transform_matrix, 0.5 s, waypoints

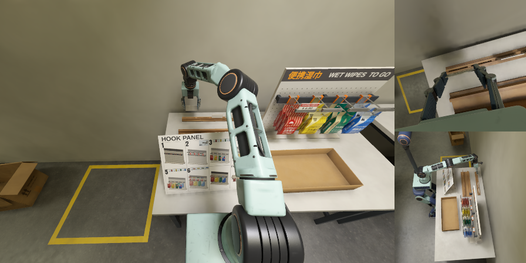R 738 161 126, 22 1 -98, 0 -100 -1, 77. Base. Camera -2 134 715, 66 -1 -75, -2 -100 0
matrix: 0.975 0.001 0.221 0.738 0.000 -1.000 0.005 0.161 0.221 -0.005 -0.975 0.126; gripper: 0.077
base: 0.000 0.000 0.000

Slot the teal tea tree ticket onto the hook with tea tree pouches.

matrix: 0.975 0.001 0.221 0.738 0.000 -1.000 0.006 0.161 0.221 -0.006 -0.975 0.127; gripper: 0.075
base: -0.001 -0.057 0.002
